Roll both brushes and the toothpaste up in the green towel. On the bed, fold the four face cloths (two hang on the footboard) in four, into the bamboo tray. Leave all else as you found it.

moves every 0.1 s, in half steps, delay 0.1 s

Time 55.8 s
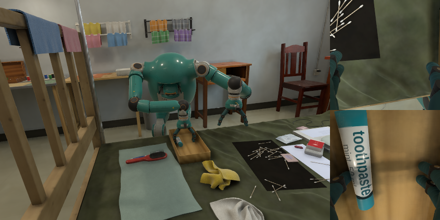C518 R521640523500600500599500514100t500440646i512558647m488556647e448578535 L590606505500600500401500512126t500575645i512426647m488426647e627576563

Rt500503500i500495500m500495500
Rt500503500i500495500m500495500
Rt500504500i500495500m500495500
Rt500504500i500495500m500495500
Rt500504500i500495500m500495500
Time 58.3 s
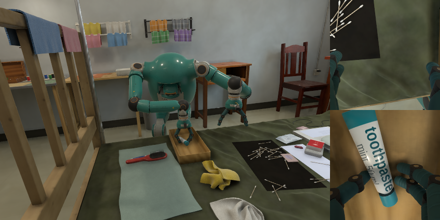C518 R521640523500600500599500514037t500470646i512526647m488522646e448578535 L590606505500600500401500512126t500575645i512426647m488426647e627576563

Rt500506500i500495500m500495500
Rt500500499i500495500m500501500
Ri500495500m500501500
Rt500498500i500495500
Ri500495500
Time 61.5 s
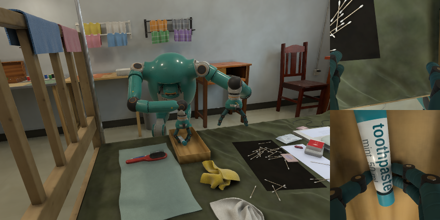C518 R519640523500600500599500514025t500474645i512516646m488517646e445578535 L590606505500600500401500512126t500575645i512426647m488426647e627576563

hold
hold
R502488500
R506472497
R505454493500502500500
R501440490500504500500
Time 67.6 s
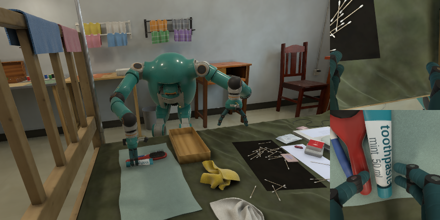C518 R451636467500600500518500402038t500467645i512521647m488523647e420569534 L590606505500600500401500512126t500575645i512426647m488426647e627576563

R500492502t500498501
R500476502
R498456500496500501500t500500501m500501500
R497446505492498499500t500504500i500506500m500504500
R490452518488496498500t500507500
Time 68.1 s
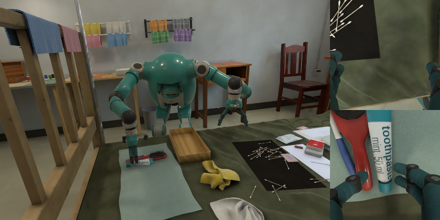C518 R451631467500600499518499402040t500465646i512521647m488523647e418567534 L590606505500600500401500512126t500575645i512426647m488426647e627576563

R486462528485494496500
R486472528485496496500
R489482524490496497500m500501500
R496492513
R498498502500500500500
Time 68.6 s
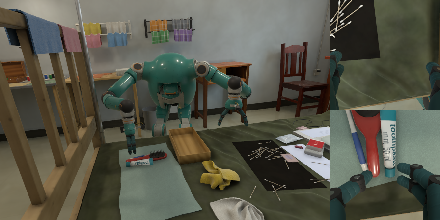C518 R448622473502599487522486403038t500472646i512527647m488527647e404567541 L590606505500600500401500512126t500575645i512426647m488426647e627576563

hold
hold
hold
Re507516503
Re517538508
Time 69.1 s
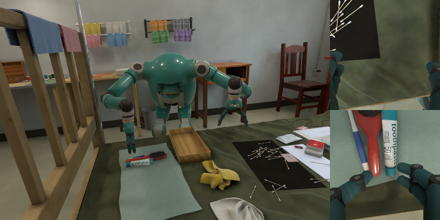C518 R448621473502599487522486404038t500472646i512527647m488527647e404569542 L590606505500600500401500512126t500575645i512426647m488426647e627576563

R500502502e526550512
Re532550513
Re536548511
Re540544510
Re542542510
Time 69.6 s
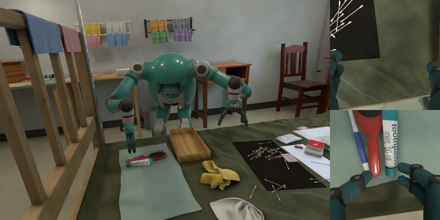C518 R448621473503599487523486404038t500472646i512527647m488527647e413582545 L590606505500600500401500512126t500575645i512426647m488426647e627576563

R498500500e546538509
R498502502e546536509
R500502502e531522506
hold
hold
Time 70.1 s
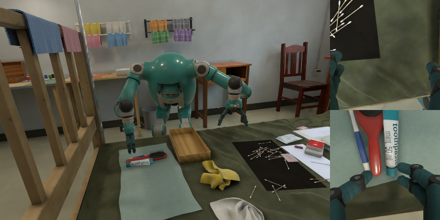C518 R448622473503599486523486404038t500472646i512527647m488527647e421589547 L590606505500600500401500512126t500575645i512426647m488426647e627576563

R498500502t500499500i500501500m500501500 L484500500500504500500t500496500i500504500m500504500e505488493
R495500505 L465500499500510500500t500488500i500512500m500512500e508474485
R491500509 L443502500500516500500t500488500i500512500m500512500e504468473
R490502512 L428504503500522500500t500490500i500511500m500511500e496466462
R490504514 L420506504500524502500t500493500i500511500m500511500e492468457
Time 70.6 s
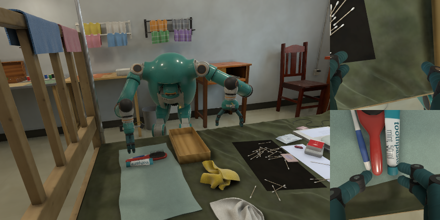C518 R447622475502599486523486404039t500471646i512528647m488528647e420589548 L581606505501600500402500521109t500564646i512438647m488438647e628570557

R490502514500502500500 L420506504498522502500t500494500i500511500m500511500e485474454
R488504516 L420508504500522502500t500495500i500511500m500511500e479478451
R488506518 L422508503500524502500t500494500i500511500m500511500e472482449
R488504518 L422510505500524502500t500493500i500511500m500511500e466486448
R488504518 L422512507500522500500t500492500i500511500m500511500e460494449
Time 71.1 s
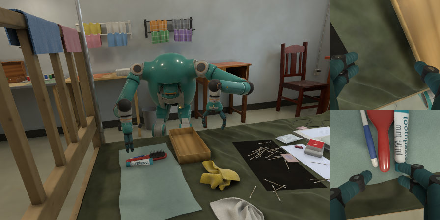C518 R444623479502599486522486403040t500471646i512528647m488528647e417592552 L560608506500600500409500542083t500554646i512454647m488454647e621564543

R488506516 L420512506500522500500t500491500i500512500m500512500e454500450
R488506518e480500515 L420512506500524502500t500491500i500512500m500512500e451502453
R489508520e474498514 L422512505500524502500t500491500i500506500m500506500e445510457
R489506520e474498514 L422512507498524500500t500491500i500506500m500506500e440518462
R489506520e476500516 L423514509500524500500t500489500e442508462
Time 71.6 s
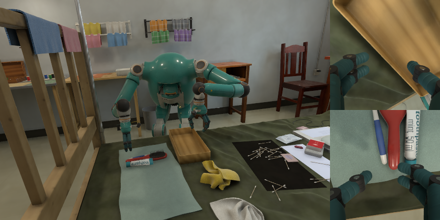C518 R441624483502599486522486403040t500471646i512528647m488528647e412593555 L541611507500600500419500559057t500543646i512468647m488468647e610565532

R489506520e476498516 L423514509500524502500t500496499i500501499m500501499e440502462
R489506520502500500500e478496513 L421514510500526502500t500492498i500508498m500508498e435510467
R487508522504500501500e475494512 L417514510500528500500t500496500i500501500m500501500e425518473
R487508524504500501500e471490512 L413514511500528500500t500493499i500505499m500505499e420518475
R488508526504500501500e468486513 L411516513498526500500t500484496i500510497m500510497e418516480
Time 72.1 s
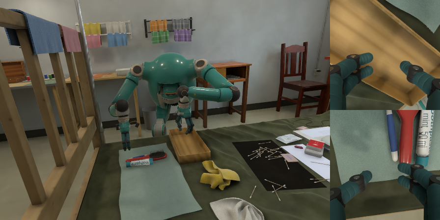C518 R437626490501599488522488403040t500471646i512528647m488528647e404591560 L517616510500600500438500578040t500531645i512474646m488474646e587569521

R488508526506500499500e466484513 L413518513498526500500t500499500i500498500m500498500e419512484
R488510526506500499500e466482513 L415520512500528502500e421510487
R490512526e466480513 L419522512500528502500i500493502m500493502
R490512526504500501500e470482515 L427526511500528500500
R489514524506500501500e480490513 L441530509500528500500
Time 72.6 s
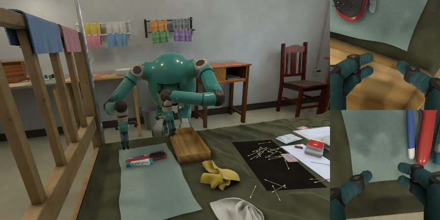C518 R434629497501600492522492403040t500471646i512528647m488528647e395587564 L494621513500600500460500592038t500528645i512473646m488473646e566572518

R489518522 L452534505498528502500
R493522519506500501500 L466544503498520502500
R494522515508500501500 L478550501500510500500
R496522511508500501500 L488546502500504500500
R497516507506500501500 L494534501
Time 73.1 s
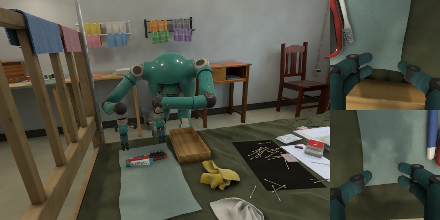C518 R432634502500600497522497402040t500471646i512528647m488528647e394587566 L484631514500600500476500597039t500529645i512473646m488473646e558575520

R498508502 L496518501500502502500
hold
hold
hold
R500502500
L500502500
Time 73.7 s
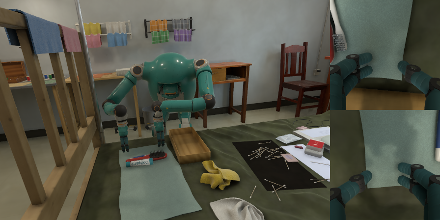C518 R431636503499600500522500402040t500471646i512528647m488528647e394588566 L483636514500600500478500598039t500529645i512473646m488473646e558577521

Re503492504 Le499488504
R500502500e507484505 Le497482508
Re507478507 L500500500e498480512
Re509478507 Le498480514
Re509474509 Le496476515
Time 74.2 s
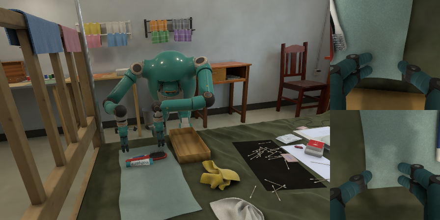C518 R431636503500600500522500402040t500471646i512528647m488528647e396583568 L483636514500600500478500598039t500529645i512473646m488473646e557572523

Re511472508 Le494474517
Re513470508 Le494472517
Re513468508 L500502500e492470517
Re513468506 Le493470519
R502502500e515468506 Le490470518
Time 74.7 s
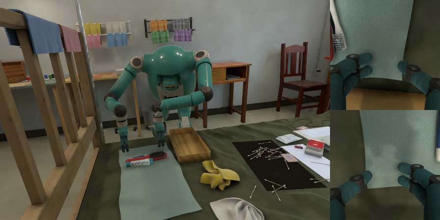C518 R431636503499600500522500402040t500471646i512528647m488528647e398577569 L483636514500600500478499597039t500529645i512473646m488473646e556566527

Re515468506 Le490472518
R500500502e515468504 Le490472518
Re515468504 L500500502e490472518
Re517468504 Le488472518
Re516472502 L500498500e488474516
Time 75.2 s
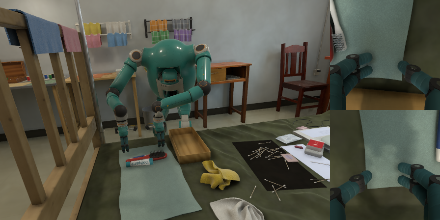C518 R431636503499600500522500402040t500471646i512528647m488528647e402568570 L483636514500600500478499597039t500529645i512473646m488473646e553558532

Re512474500 Le490478514
Re510478501 Le492482511
R500498500e510482501 Le491484509
R500498500e508486499
Re506490499 L500498500
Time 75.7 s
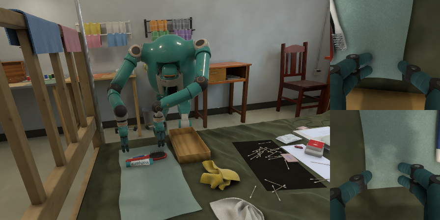C518 R431636503499600500522500402040t500471646i512528647m488528647e406561571 L483636514500600501478499597039t500529645i512473646m488473646e550552536

hold
hold
hold
R500500500 L502502498498500498500
R500506500 L502506498
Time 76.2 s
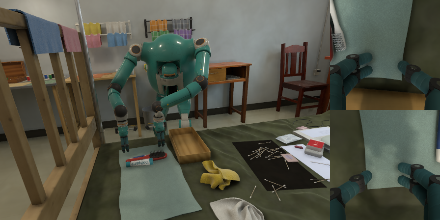C518 R431636503500600500522500402040t500471646i512528647m488528647e407560571 L483636514500600500478500597039t500529645i512473646m488473646e549551536

R500512500 L500512498
R500516500 L502516498
R500518500500498500500 L502518500
R500516500 L502516500
R498510500 L500512500
